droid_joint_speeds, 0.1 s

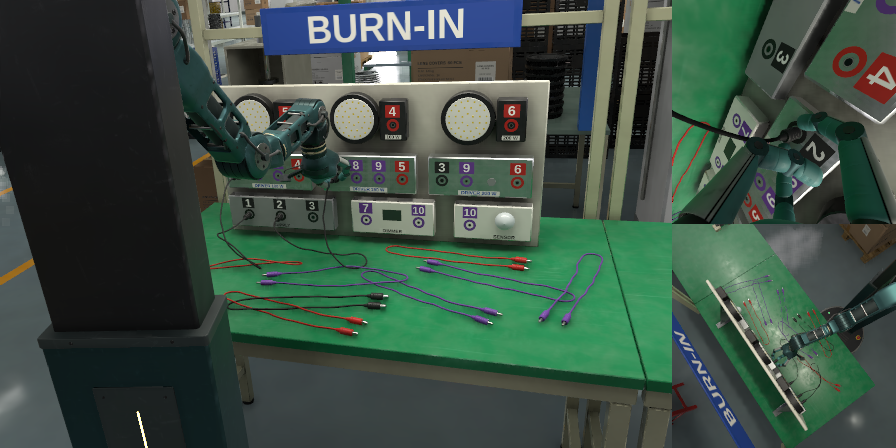R joints 23 33 70 2 -94 -10, 642 -212 183, 73 -17 -67, 65 -15 75, 38, tips 0 30 106, 22 13 152, -23 13 152. Torso joints 801. Base. Camera -819 -360 676, 92 9 -39, 7 -100 -7

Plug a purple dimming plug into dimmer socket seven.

[0.02, -0.16, 0.48, 0.00, -0.32, -0.01, 0.75, 0.000, 0.000, 0.000, 0.000, 0.000, 0.000, 0.000, 0.000, 0.000, 0.000, 0.000, 0.000, 0.00]
